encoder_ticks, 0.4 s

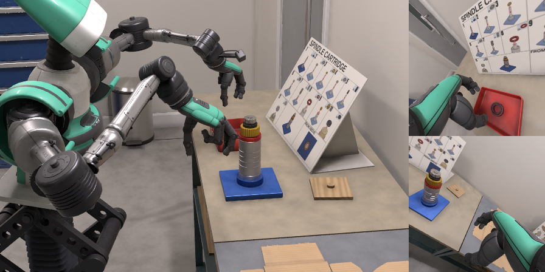R joints 94 62 -61 132 -105 90 -124, 429 -148 219, 0 0 -100, 98 19 0, 67, tips 15 6 125, 24 87 126, 6 87 126, -10 40 66, -21 39 60. L joints 106 80 -90 126 59 -105 101, 440 375 143, 0 0 -100, -47 -88 0, 56, tips 15 -11 124, 24 -83 125, 7 -83 125, -10 -40 66, -21 -39 60. Torso joints 232. Camera 600 -1528 875, -12 91 -41, 99 12 -2
3119,2750,1358,3549,851,3076,634,67,15,6,125,24,87,126,6,87,126,-10,40,66,-21,39,60,3257,2958,1026,3477,2724,849,3198,56,15,-11,124,24,-83,125,7,-83,125,-10,-40,66,-21,-39,60,232

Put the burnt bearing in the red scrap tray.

3117,2750,1356,3549,849,3074,634,67,15,6,125,24,88,126,6,87,126,-10,40,65,-21,39,60,3318,2946,1023,3460,2764,815,3173,57,15,-11,124,24,-83,125,7,-83,125,-10,-40,66,-21,-39,60,233
